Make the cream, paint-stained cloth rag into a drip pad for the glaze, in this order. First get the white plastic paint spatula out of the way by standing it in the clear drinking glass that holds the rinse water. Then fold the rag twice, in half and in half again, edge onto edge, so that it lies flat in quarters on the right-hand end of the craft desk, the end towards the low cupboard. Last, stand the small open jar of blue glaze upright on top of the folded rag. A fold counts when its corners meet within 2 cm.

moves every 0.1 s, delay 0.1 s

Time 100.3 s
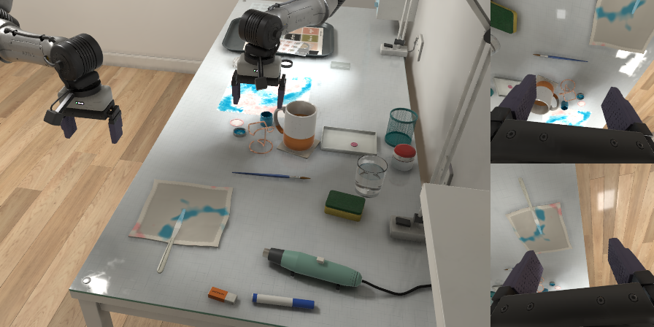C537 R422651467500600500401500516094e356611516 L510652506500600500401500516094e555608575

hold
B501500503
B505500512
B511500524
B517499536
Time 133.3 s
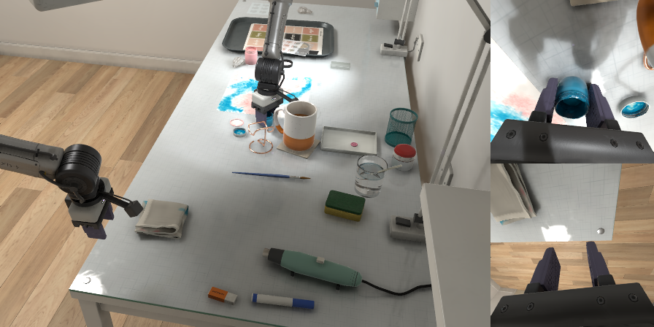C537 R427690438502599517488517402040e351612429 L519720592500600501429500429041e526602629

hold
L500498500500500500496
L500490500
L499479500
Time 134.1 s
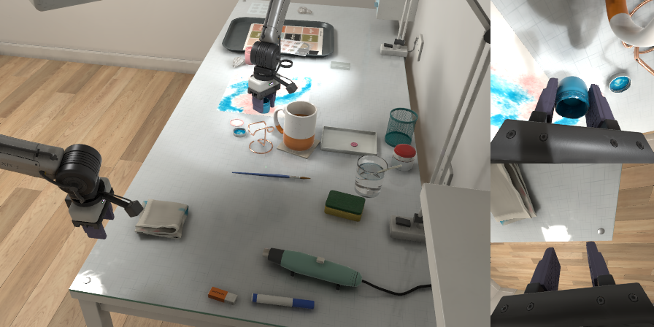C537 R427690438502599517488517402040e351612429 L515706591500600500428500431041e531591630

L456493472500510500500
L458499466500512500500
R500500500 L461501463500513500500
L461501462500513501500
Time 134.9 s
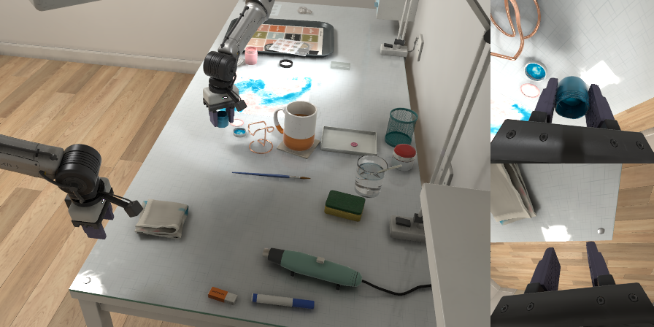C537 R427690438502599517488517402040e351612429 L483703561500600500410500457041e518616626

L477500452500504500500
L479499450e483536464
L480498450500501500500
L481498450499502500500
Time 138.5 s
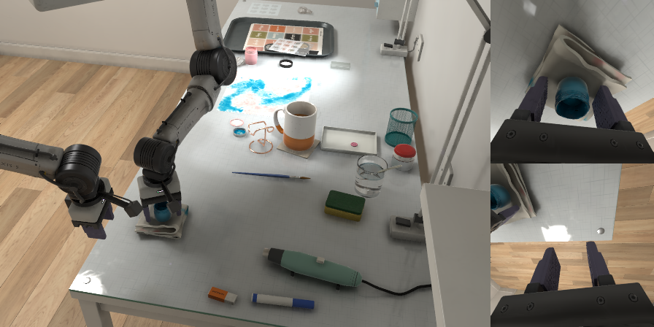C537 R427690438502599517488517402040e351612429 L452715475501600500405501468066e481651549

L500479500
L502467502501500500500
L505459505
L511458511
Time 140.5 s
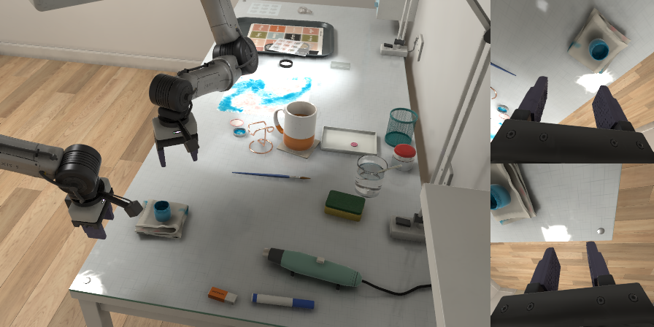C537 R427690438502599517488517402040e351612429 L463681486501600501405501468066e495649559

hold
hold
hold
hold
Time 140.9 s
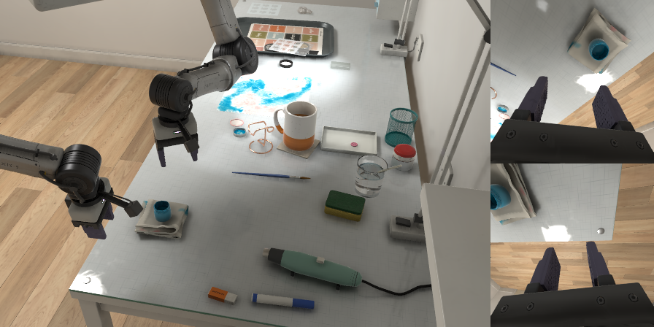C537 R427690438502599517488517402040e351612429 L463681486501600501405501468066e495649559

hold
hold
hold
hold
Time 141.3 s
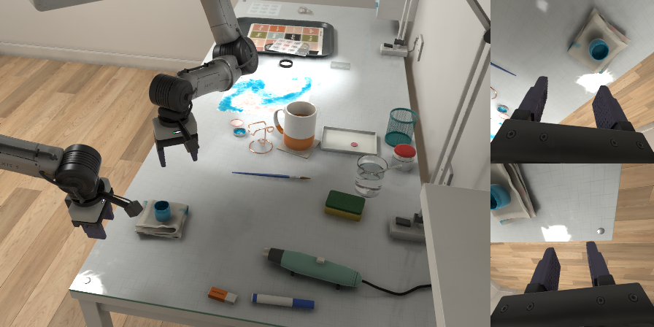C537 R427690438502599517488517402040e351612429 L463681486501600501405501468066e495649559

done
